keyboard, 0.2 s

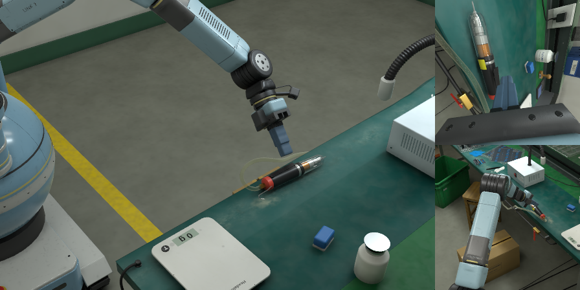R 178 842 1093, 38 65 -66, 42 -75 -50, 0. Camera 1689, 1 60 80, 100 -1 0

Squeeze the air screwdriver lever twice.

> d6 f16 s7
